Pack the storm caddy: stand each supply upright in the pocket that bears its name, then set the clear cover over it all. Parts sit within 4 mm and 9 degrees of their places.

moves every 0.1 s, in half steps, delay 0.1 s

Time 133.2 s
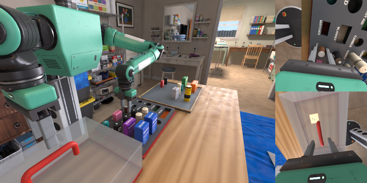C522 R451554305500600501415500553046e360496286 L483596407500600500584500446030e529525488

L501474502
L503454503
L512438508
L542440520500496500500
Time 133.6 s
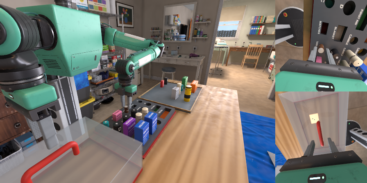C522 R451554305500600501415500553046e360496286 L485587408500600500584500446030e531520489

L574450537500494500500e512452560
L593462545500494500500
L596472546500494500524
L596478546500494500500
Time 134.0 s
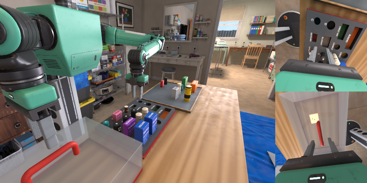C522 R451554306500600501415500553046e360496286 L504578416499600500587500450038e533512505

L598480546501494497500
L598484546501494497500
L600484546500494500500
L599486547500494500500
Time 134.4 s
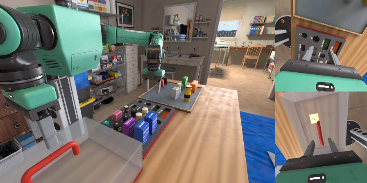C522 R451554305500600501415500553046e360496286 L526575425500600500589500454054e531508519

L599486547499494498500e492482536
L599488547499494498500e493484532
L599488547502494499500e494490525
L599490547502494499500e495494518
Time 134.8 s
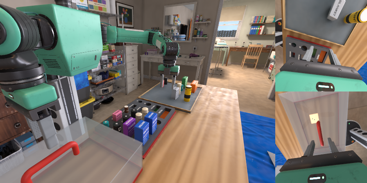C522 R451554306500600501415500553046e360496286 L546572434500600500591500457054e530505526

L599490547499492498500e497494512
L597492548499492498500e500494504
L593496545499494498500
L582498540499496498500
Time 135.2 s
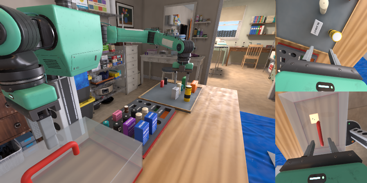C522 R451554306500600500415500553046e360497286 L571571445500600500593500463054e529504529

L568504533501496497500
L543508522
L523510512
L507506506
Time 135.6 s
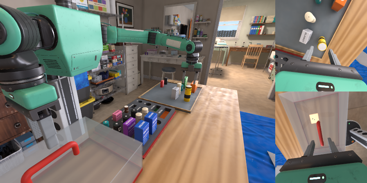C522 R451554306500600500415500553046e360497286 L582572450501600500593499464054e529505528

L500502504500498500500
hold
L498498501500500500500
L498500501
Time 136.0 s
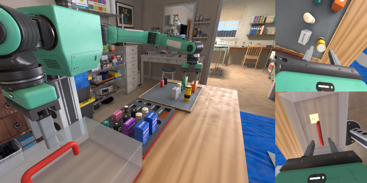C522 R451554306500600500415500553046e360497286 L582573450501600500594500465054e529505528

L498510501
L497522503
L497536503
L498546501
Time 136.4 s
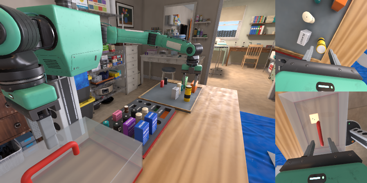C522 R451554306500600501415500553046e360497286 L582578450501600500594500465054e529508527

L498538501e500514491
L499522503
L499508503
hold
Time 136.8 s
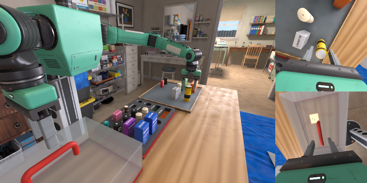C522 R451554306500600501415500553046e360496286 L582584450501600500594500465054e529510526

L498498501
L498498501500500500479
hold
hold
hold
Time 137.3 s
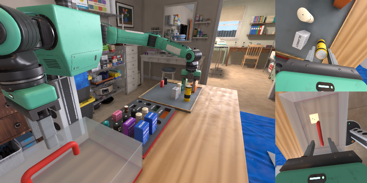C522 R451554306500600501415500553046e360496286 L582584450501600500594500465037e529510526

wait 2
L498488501
L495476498
L484466483499502498500
L466462465499504498500
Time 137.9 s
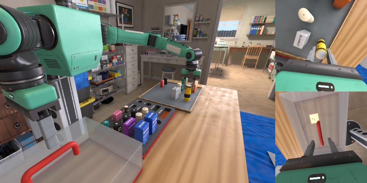C522 R451554306500600500415500553046e360496286 L581581449501600501594500465037e529508527

L447466443500506500500
L434474427499506503500e511488462
L429482421498506501500
L428486419500508500500
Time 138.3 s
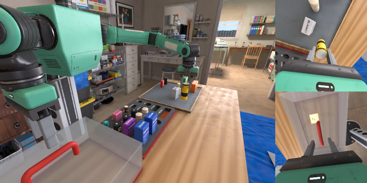C522 R451554306500600501415500553046e360496286 L569575435501600500592499461037e531506520

L426490420500508500500
L428492419500508500500e509500439
L428494419500508500500e508498435
L428494419498506501500e506502427
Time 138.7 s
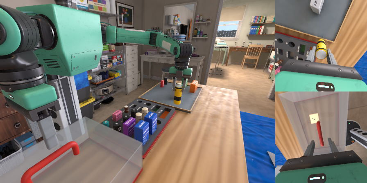C522 R451554306500600500415500553046e360496286 L553573417501600501589499455037e533506507

L427496421498506501500e503506428
L427498421500508500500e499508426
L427500421500508500500e496508418
L429502422498508501500e492510420
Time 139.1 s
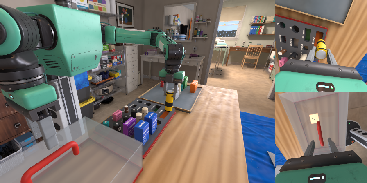C522 R451554306500600500415500553046e360496286 L536573399501600501587499450037e533507490

L439506433498506501500e490510430
L452510447500504500500e489510437
L467512467500504500500
L482512484
